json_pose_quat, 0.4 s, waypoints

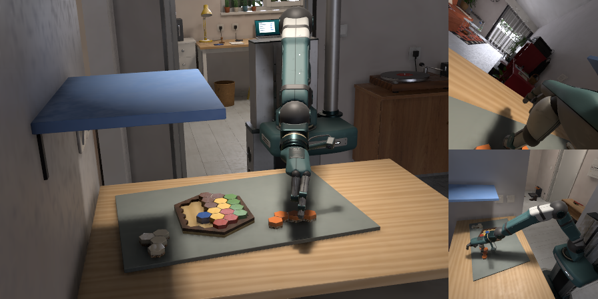R 727 -203 65, 30 -9 -95, 90 -30 32, 51, tips 15 2 124, 15 92 126, 6 44 74. Base. Camera 1664 -515 531, -94 15 -31, 17 98 -4
{"arm": {"position": [0.727, -0.203, 0.065], "rotation": [0.127, 0.802, 0.576, 0.096], "gripper": 0.051, "thumb": [0.015, 0.002, 0.124], "index": [0.015, 0.092, 0.126], "middle": [0.006, 0.044, 0.074]}, "base": [0.000, 0.000, 0.000]}

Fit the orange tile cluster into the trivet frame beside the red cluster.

{"arm": {"position": [0.731, -0.196, 0.065], "rotation": [0.134, 0.796, 0.583, 0.096], "thumb": [0.015, 0.001, 0.124], "middle": [0.006, 0.044, 0.073]}}
